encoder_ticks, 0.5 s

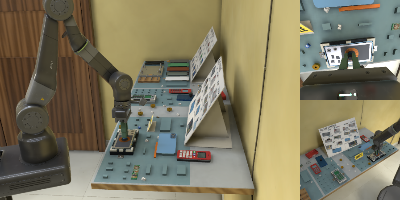R joints -6 28 113 -7 41 33, 410 -48 46, -3 -9 -100, -37 -92 9, 12. Torso joints 393. Base. Camera 222 -1244 712, 23 89 -39, 96 -26 -4
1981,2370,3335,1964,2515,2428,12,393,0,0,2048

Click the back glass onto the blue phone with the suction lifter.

1896,2427,3330,1795,2590,2642,0,393,0,0,2048
